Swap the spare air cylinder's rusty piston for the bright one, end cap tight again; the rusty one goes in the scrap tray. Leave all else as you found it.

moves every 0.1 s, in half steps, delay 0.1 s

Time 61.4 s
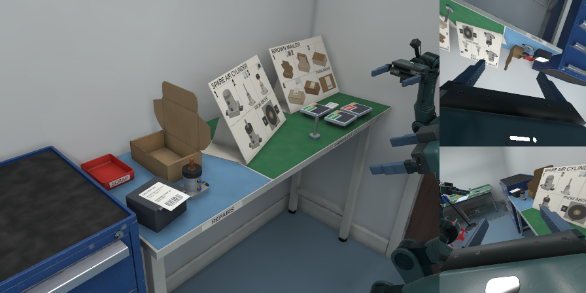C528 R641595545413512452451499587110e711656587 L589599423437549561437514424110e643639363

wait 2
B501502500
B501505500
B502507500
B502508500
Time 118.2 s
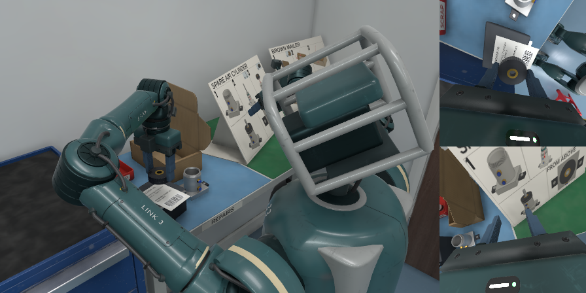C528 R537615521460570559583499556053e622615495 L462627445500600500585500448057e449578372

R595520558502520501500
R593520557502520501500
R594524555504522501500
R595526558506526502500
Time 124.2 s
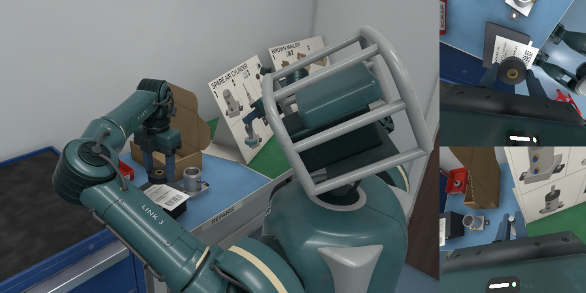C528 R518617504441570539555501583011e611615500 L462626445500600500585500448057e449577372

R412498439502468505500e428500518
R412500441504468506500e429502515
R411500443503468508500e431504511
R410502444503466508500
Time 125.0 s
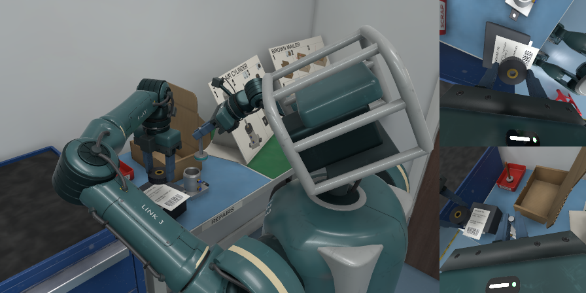C528 R482619481423563511513500599011e582619504 L462627445500600500585500448057e449577372

R487520490501494503500
R494516498
R500508500500500500500
hold
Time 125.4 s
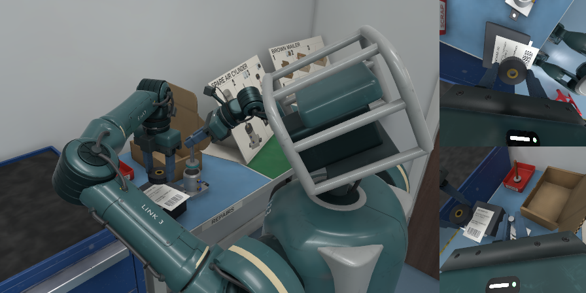C528 R479623479422562508510499600011e582621504 L462627445500600500585500448057e449577372

R502498501
hold
hold
hold
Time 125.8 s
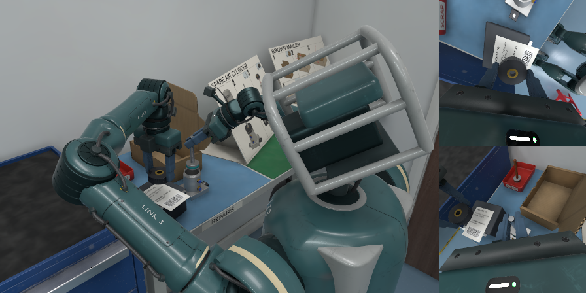C528 R479623479422562508510499600011e582621504 L462627445500600500585500448057e449577372

R500502500
R500506500
R500512500
R500516500
R500518500
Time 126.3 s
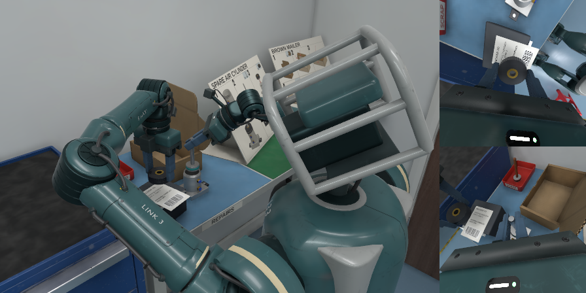C528 R479625479422562508510499600011e582622504 L462627445500600500585500448057e449577372

R500522500
R500530500
R501538503
R501540503
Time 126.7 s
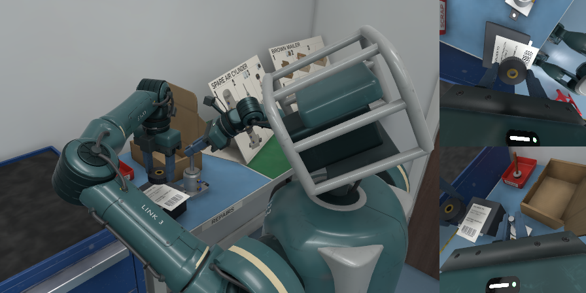C528 R479631478422562507509500600011e584625504 L462627445500600500585500448057e449577372

R501538503
R501532503
R501526503
R501518503
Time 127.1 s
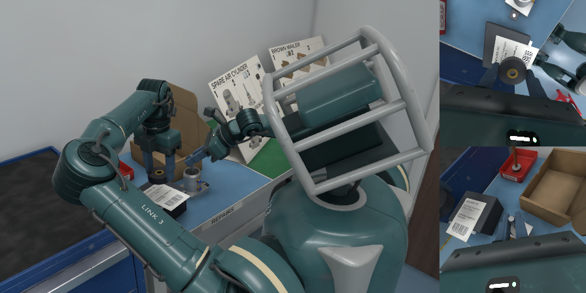C528 R479638478422562507509500600011e586629503 L462626445500600500585500448057e449577372

R501508503
R501502503
hold
hold
R501502503503500499519
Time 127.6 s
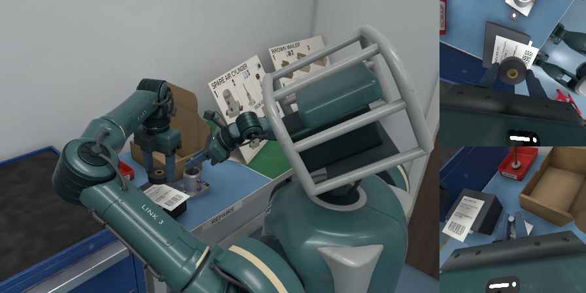C528 R479639478422562507510500600011e586629503 L462627445500600500585500448057e449577372

hold
R501500503500500500500
hold
hold
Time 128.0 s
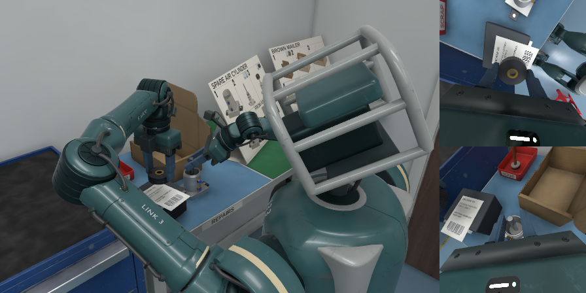C528 R479639479422562508510500600030e586629503 L462627445500600500585500448057e449577372

hold
R504496500500500500503
R512490498
R522478498500500500511 L502498501
R535466499e529476503 L503498503
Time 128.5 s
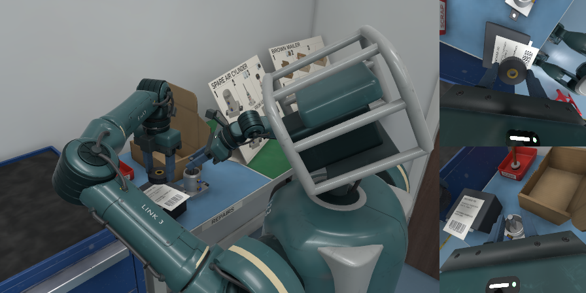C528 R481637478422562508510500600042e588628503 L462626445500600500585500448057e449577372

R551458501500500500507e543472500 L509498516
R565454505e562470497 L518496535500498500500
R576456514e577472490 L531496558
R582462520 L538496576500496500500
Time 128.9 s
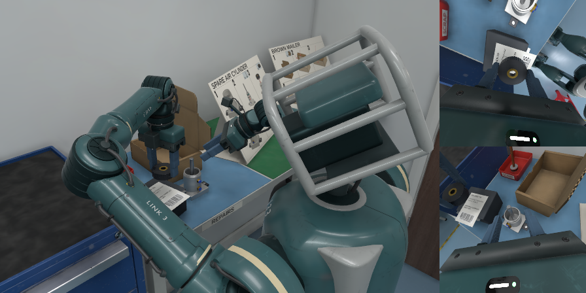C528 R495627480422562508510499600049e602622503 L466626453500600500586500449057e453577380

R582468522498500499500 L545494587500494500500
R577472522 L548494590501494503500
R563478519 L543500582501494503500
R544484513 L535510564502494501500
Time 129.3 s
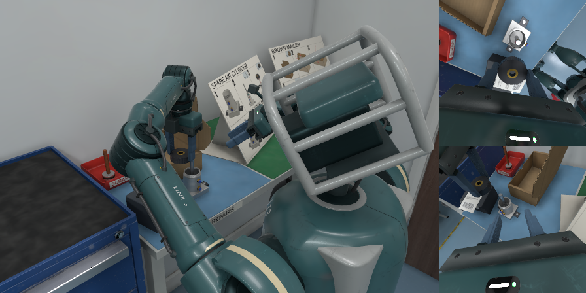C528 R512621484422562508510500600049e620618496 L476625472500600499588500453057e469581398

R523490507 L522520541502494501500
R510496502497500501500 L511524522502496501500
L504522510
R500500500500500500500 L501516503
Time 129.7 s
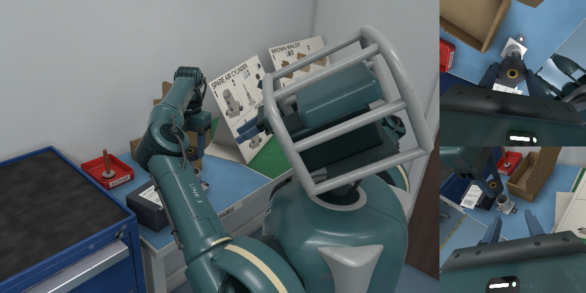C528 R515620485422562507510501600049e625617494 L479630478500600500590500455057e474585404

L500508500
hold
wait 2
L502500501
L503504503
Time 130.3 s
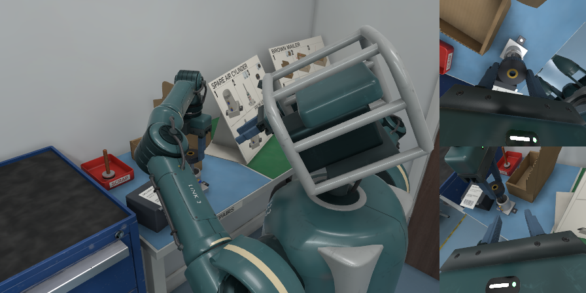C528 R515620485422562508510500600049e624617494 L479631478500600500589501455057e473585404

L504508506
L503510503
L502510501
L498510499
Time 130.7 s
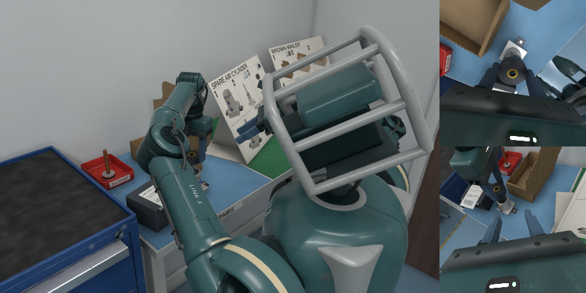C528 R515620485422562508510500600049e624617494 L480633479500600500589501455057e474586404

L498512499
L500512500
L501510498
L501510498
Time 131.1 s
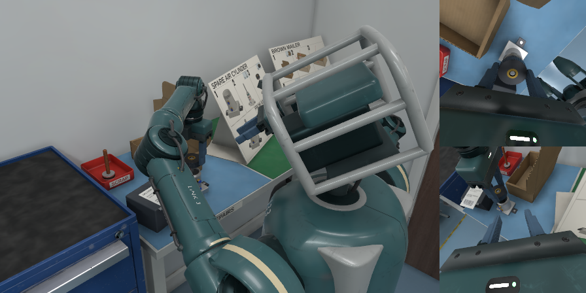C528 R515620485422562507510500600049e624617494 L480635478500600500589500455057e473587404

L500510500
L500510500
L500510500
L500510500
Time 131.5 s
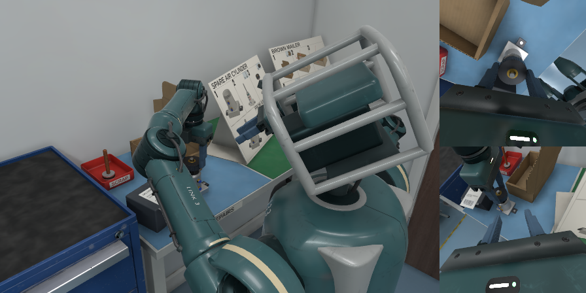C528 R515620485422562507510500600049e624617494 L480638479500600500589501455057e472588404

L500512500
L500512500
L500510500
L500510500
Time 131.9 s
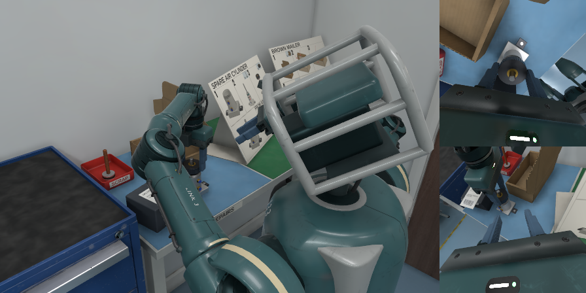C528 R515620485422562507510500600049e624617494 L480640479499600500589501455057e471589404

L500510500
L500510500
L500510500
L501510498
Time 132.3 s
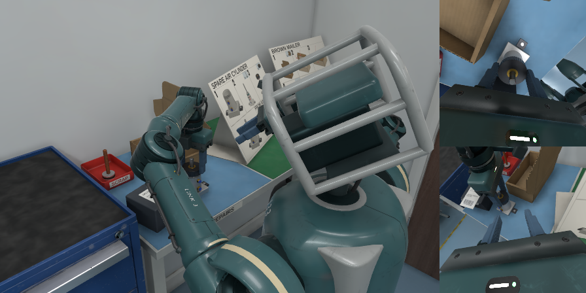C528 R515620485422562508510500600049e624617494 L480642479500600500590501455057e471589404

hold
L500500500
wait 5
L501502498498526499500
L501502498498556499500
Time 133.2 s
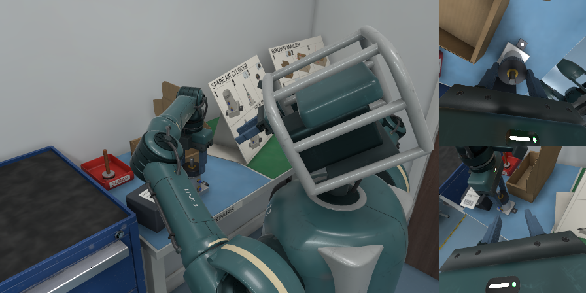C528 R515620485422562508510500600049e624617494 L480642479500600500588500453057e471590404

L501504498498582499500
L501504498498600499500
L501506498498606499500
L501506498498608499500
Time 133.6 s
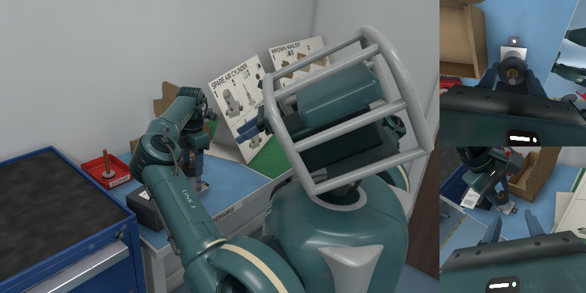C528 R515620485422562508510500600049e624617494 L480642478500600501550501414057e470591404

L500506500498608499500
L500506500498606499500
L500506500498608499500
L500506500498608499500
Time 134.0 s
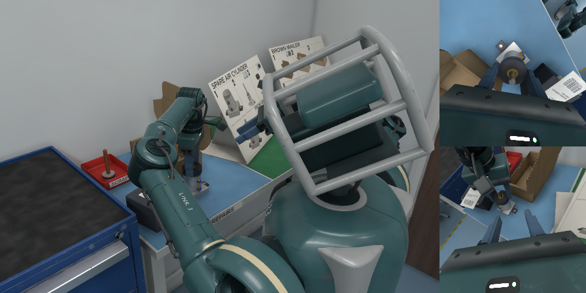C528 R515620485422562508510500600049e624617494 L480642478500600501462501407057e468594404

L500506500497608501500
L500506500497608501500
L499506502497606501500
L499506502497608501500
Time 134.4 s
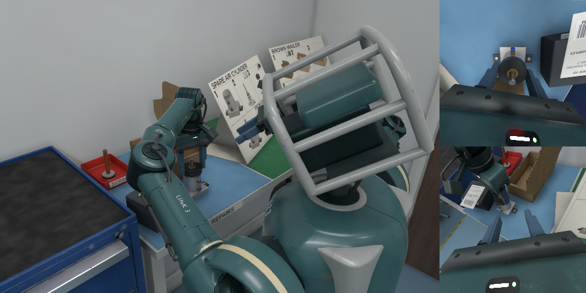C528 R515620485422562508510500600049e624617494 L480643478501600500407501464057e467596405

L501506503500608500500
L501506503500610500500
L501506503500610500500
L501506503500608500500
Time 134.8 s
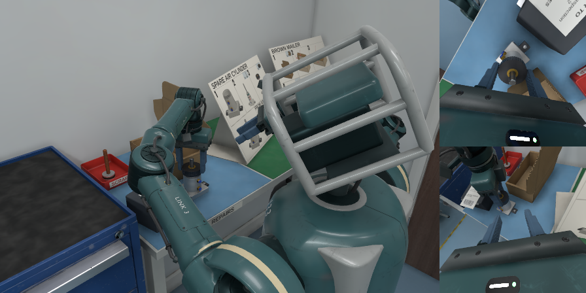C528 R515620485422562508510500600049e624617494 L479643478501600499410501544057e467597405

L501506503500606500500
L503506503500608500500
L503506503500608500500
L503506503501610498500
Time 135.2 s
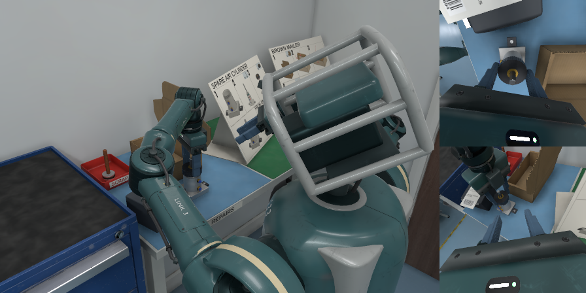C528 R515620485422562508510500600049e624617494 L479643478500600499471501596057e467599405

L503506503501608498500
L503506503501608498500
L504506501501608498500
L504504501501606498500
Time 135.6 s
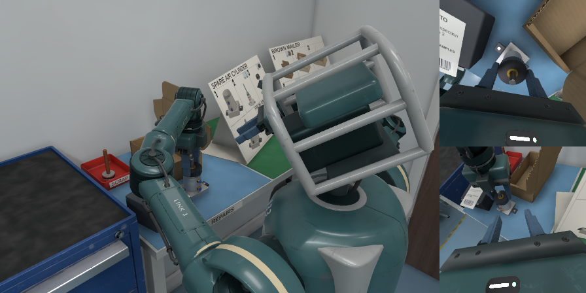C528 R515620485422562508510500600049e624617494 L479643478500600500550500586057e467600406

L504504501498608499500
L504504501498606499500
L504504501499590497500
L504504501498568499500
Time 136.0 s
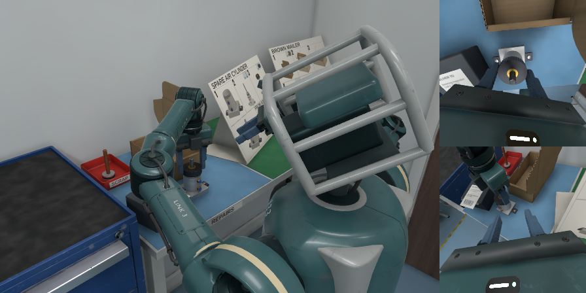C528 R515620485422562508510500600049e624617494 L479643478500600500594500533057e467600406

L502504501500538500500
L502504501501514498500
hold
hold
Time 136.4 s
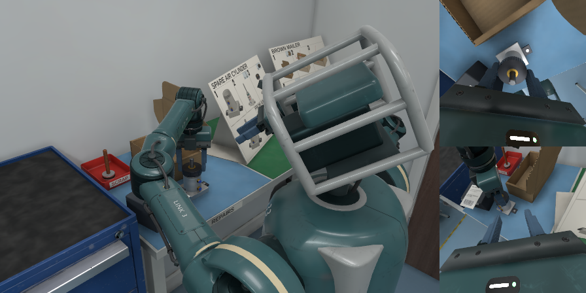C528 R515620485422562508510500600049e624617494 L479643478500600500600500501057e467601406

L500500500500500500500
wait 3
L500500500500500500510
L500500500500500500509
hold
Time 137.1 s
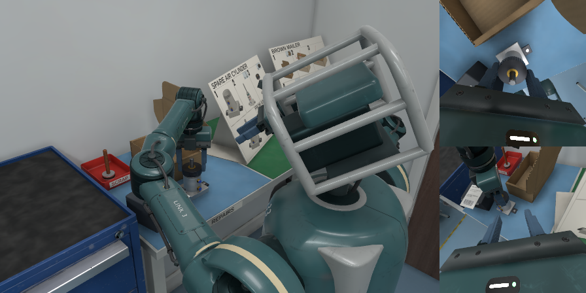C528 R515620485422562508510500600049e624617494 L479643478500600499600500500061e467601406

hold
L500500500500498500505
L500502500500476500500
L502504501500450500500
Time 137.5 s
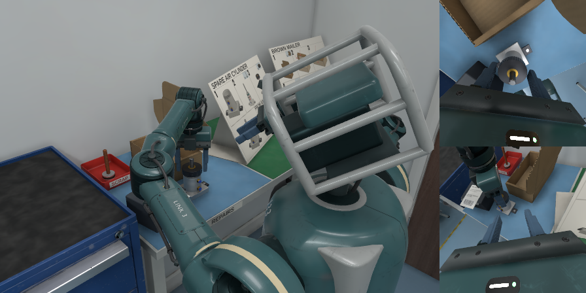C528 R515620485422562507510500600049e624617494 L479643478500600499600500501068e467601406

L502504501500422500500
L502502501500404500500
L500500500500396500500
L500500500500392500500
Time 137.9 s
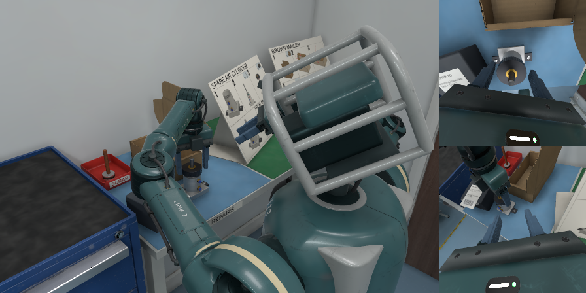C528 R515620485422562507510500600049e624617494 L480644479500600499580500561071e468600406

L498500499500392500500
L499500497500392500500
L501500498500390500500
L500500500500392500500
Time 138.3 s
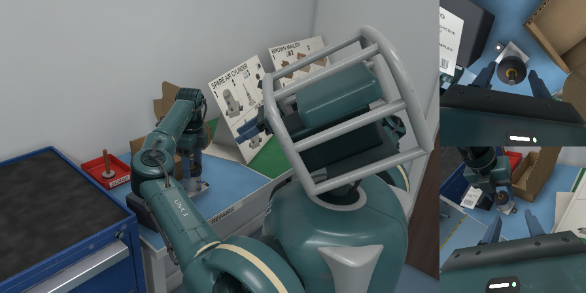C528 R515620485422562507510500600049e624617494 L480644478500600499509501600071e467600406

L500500500500394500500
L500500500500394500500
L500500500499392502500
L500498500499390502500
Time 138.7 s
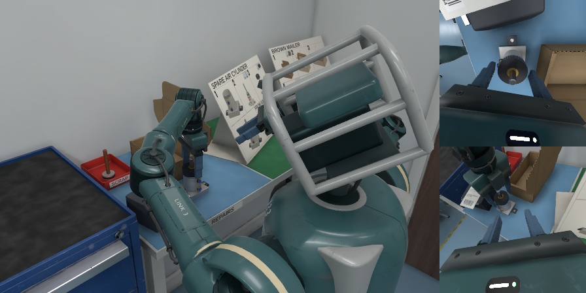C528 R515620485422562508510500600049e624617494 L480644478501600499434501575071e468599406

L500498500502392501500
L500500500502392501500
L500502500500394500500
L500500500500392500500
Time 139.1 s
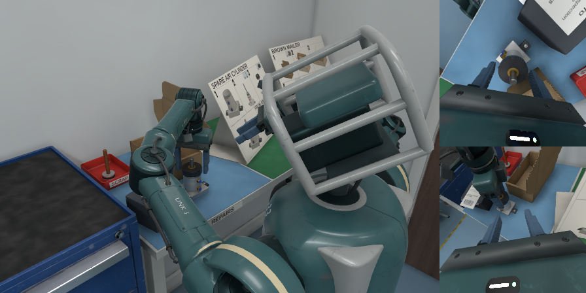C528 R515620485422562507510500600049e624617494 L480643478500600500400500502071e468597405

L498500499500392500500
L499500497500394500500
L500500500500392500500
L500500500500392500500
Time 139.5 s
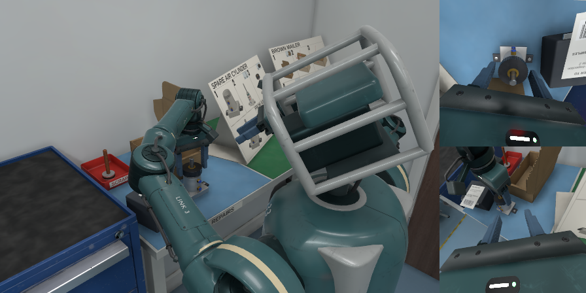C528 R515620485422562507510500600049e624617494 L480643478500600500430500429071e468596405

L500500500498392499500
L500500500499394502500
L500500500499408502500
L501500498500426500500
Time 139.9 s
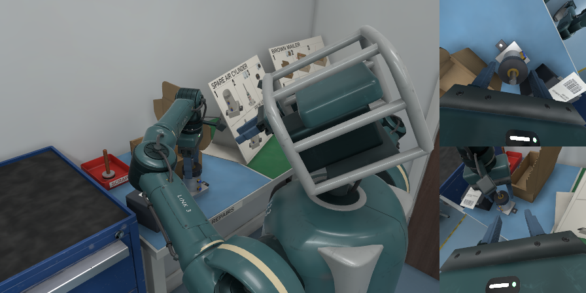C528 R515620485422562507510500600049e624617494 L479643478500600500494500400071e468595405

L500500500500454500500
hold
L500500500
L500500500500500500460
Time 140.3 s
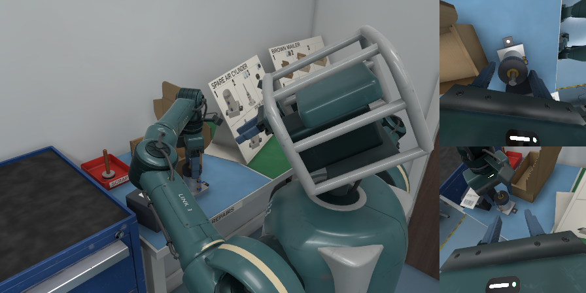C528 R515620485422562507510500600049e624617494 L480643478500600499530500405071e469594405

L500500500500500500460
L500500500500500500460
L500500500500500500460
L500500500500502500490
